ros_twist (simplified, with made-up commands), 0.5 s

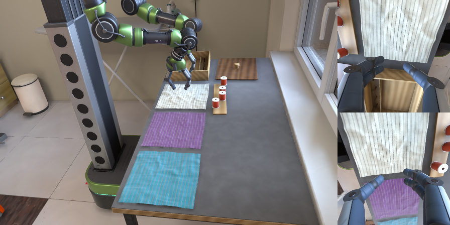R 407 -90 110, 7 -1 -100, 100 0 7, 42, tips 0 -30 145, 12 29 147, -12 29 147. L 408 94 109, 7 0 -100, -100 0 -7, 42, tips 0 30 145, 12 -29 147, -12 -29 147. Base. Camera 626 -1220 729, -21 81 -55, 98 18 -11

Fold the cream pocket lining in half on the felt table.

right_twist: {linear: {x: 0.000, y: -0.005, z: 0.000}, angular: {x: 0.00, y: 0.00, z: 0.00}}
right_gripper: {position: 0.042}
right_thumb: {thumb_x: 0.000, thumb_y: 0.000, thumb_z: 0.000}
right_index: {index_x: 0.000, index_y: 0.000, index_z: 0.000}
right_middle: {middle_x: 0.000, middle_y: 0.000, middle_z: 0.000}
left_twist: {linear: {x: 0.000, y: -0.005, z: 0.001}, angular: {x: 0.00, y: 0.00, z: 0.00}}
left_gripper: {position: 0.042}
left_thumb: {thumb_x: 0.000, thumb_y: 0.000, thumb_z: 0.000}
left_index: {index_x: 0.000, index_y: 0.000, index_z: 0.000}
left_middle: {middle_x: 0.000, middle_y: 0.000, middle_z: 0.000}
cmd_vel: {linear: {x: 0.004, y: 0.015}, angular: {z: -0.042}}
